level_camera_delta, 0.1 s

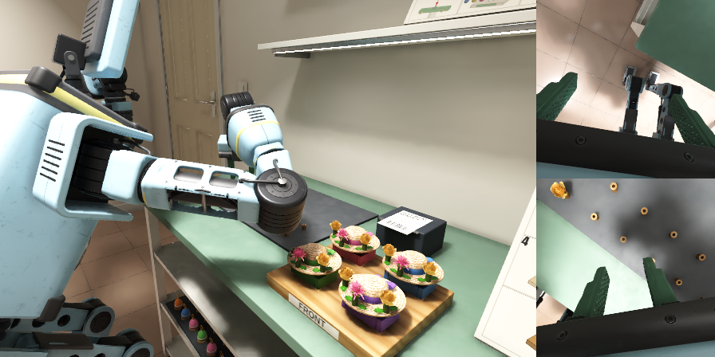R -74 273 866, 1 96 29, 100 1 -6, 42. L -509 201 1092, 0 100 0, 79 0 -61, 110. Base. Camera 407, 0 31 95, 100 0 0

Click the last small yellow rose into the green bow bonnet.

R485500528500481500500 L500500500500500500500 B500500500
